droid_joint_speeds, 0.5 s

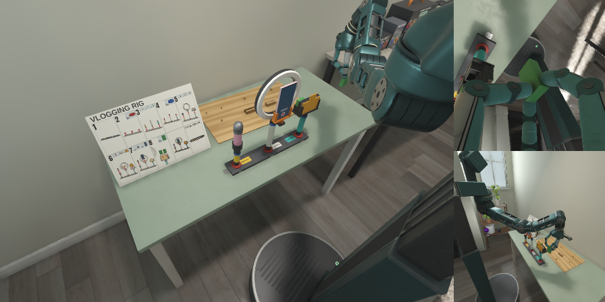R joints 63 63 57 22 -111 137, 334 -470 310, -31 16 -94, -94 11 33, 21, tips 0 -5 142, 23 13 152, -22 12 151. Torso joints 699. Base. Camera 72 491 846, 45 -47 -76, -72 -69 0

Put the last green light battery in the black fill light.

[-0.35, -0.24, 0.37, -0.08, 0.00, 0.45, 0.96, 0.000, 0.000, 0.000, 0.000, 0.000, 0.000, 0.000, 0.000, 0.000, 0.000, 0.000, 0.000, 0.000]
